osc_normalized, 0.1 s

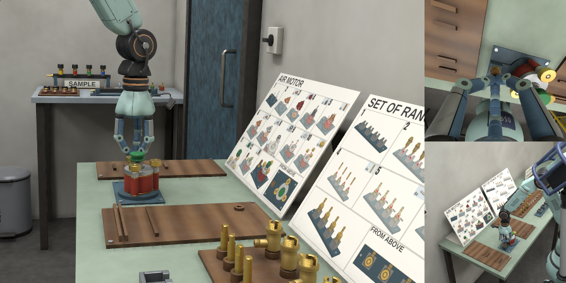R 365 111 73, 0 0 -100, -27 -96 0, 0, tips 0 -8 144, 6 3 145, -6 3 145. Base. Camera 225 -1052 364, 27 94 -22, 96 -26 4

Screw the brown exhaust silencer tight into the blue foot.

[0.000, 0.000, 0.000, 0.000, -0.001, 0.338, 1.00, 0.000, -0.042, 0.025, 0.074, 0.037, 0.043, -0.068, 0.037, 0.044, 0.000, 0.000, 0.000]
